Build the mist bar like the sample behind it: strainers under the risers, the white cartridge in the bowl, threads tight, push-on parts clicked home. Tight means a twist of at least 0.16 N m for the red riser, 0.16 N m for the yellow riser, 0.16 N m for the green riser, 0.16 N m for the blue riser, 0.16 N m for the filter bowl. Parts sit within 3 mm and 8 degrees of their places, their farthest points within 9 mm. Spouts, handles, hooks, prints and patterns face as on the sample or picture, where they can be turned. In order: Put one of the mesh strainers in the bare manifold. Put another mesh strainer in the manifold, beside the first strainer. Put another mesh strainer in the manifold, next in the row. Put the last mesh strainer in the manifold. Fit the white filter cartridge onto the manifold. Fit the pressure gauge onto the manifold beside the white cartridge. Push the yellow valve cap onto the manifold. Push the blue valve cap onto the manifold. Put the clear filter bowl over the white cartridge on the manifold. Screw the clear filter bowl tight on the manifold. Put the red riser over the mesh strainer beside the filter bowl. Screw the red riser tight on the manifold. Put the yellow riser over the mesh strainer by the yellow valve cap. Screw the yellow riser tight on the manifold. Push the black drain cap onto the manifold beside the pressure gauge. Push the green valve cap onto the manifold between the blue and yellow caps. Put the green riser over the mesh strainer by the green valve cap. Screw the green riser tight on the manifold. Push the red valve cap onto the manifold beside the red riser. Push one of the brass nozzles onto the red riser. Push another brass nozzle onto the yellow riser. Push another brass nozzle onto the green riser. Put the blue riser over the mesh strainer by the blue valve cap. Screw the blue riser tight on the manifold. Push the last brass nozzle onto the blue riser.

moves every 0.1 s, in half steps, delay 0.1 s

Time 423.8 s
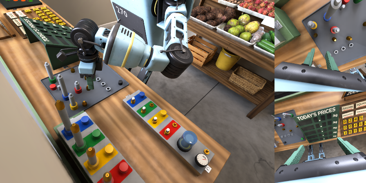C547 R408552461500600500432500573110e390532528 L468615365500600501497499600036e545578363

L415518548
L436522537500498500500
L460520522
L482516509
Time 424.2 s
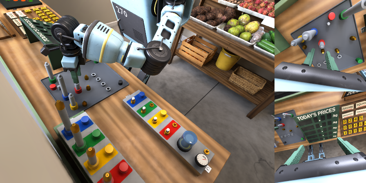C547 R408552461500600499432500573110e390532528 L451620374500600501495499600036e526581368

L495512502
L500508500
L500506500
L500504500
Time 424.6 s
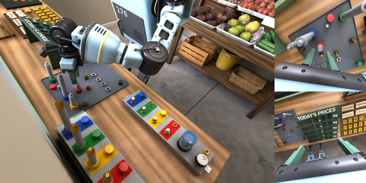C547 R408551461500600499432500573110e391532528 L450622374500600500495500600036e526582369

hold
hold
hold
L503512499
L503524499
